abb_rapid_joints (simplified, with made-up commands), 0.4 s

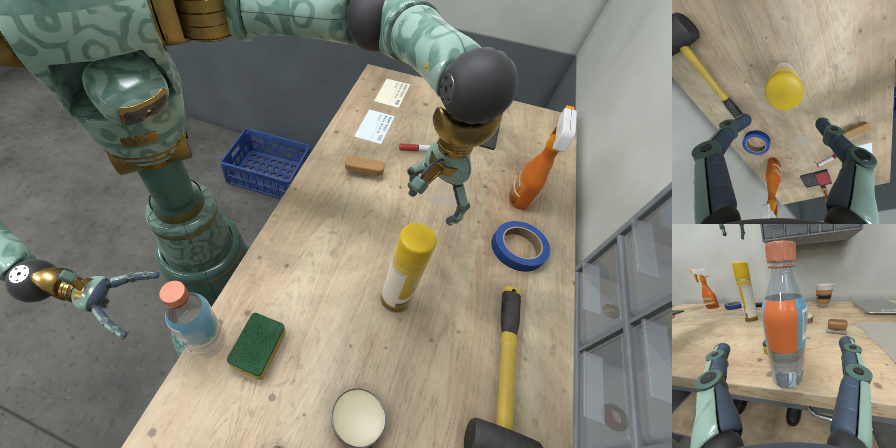R joints -5 37 -25 109 128 -24 -9, 343 -64 124, 57 82 -2, 83 -57 0, 83, tips 0 -50 96, 0 49 97. L joints 97 56 -83 69 -91 102 -149, 445 351 292, 0 -1 -100, -95 -32 0, 51, tips 0 31 97, 0 -31 97. Torso joints 529. Camera 671 103 662, -53 26 -81, 39 92 4
T_ROB_R: MoveAbsJ [-5.3,37.5,-25.1,109.2,127.9,-24.5,-9.4], v10, fine, tool0;
T_ROB_R: g_MoveTo 83.2;
T_ROB_R: Set_thumb [0.0,-49.8,96.3];
T_ROB_R: Set_index [0.0,49.4,97.1];
T_ROB_L: MoveAbsJ [97.0,56.5,-83.2,69.0,-90.9,101.5,-148.6], v10, fine, tool0;
T_ROB_L: g_MoveTo 51.4;
T_ROB_L: Set_thumb [0.0,31.2,96.6];
T_ROB_L: Set_index [0.0,-31.1,96.6];
Set_torso [529.1];

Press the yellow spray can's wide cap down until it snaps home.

T_ROB_R: Set_thumb [0.0,-48.9,96.3];
T_ROB_R: Set_index [0.0,48.5,97.2];
T_ROB_L: MoveAbsJ [97.2,56.6,-83.1,69.2,-90.9,101.8,-148.5], v10, fine, tool0;
T_ROB_L: g_MoveTo 50.5;
T_ROB_L: Set_thumb [0.0,31.4,96.3];
T_ROB_L: Set_index [0.0,-31.0,96.9];
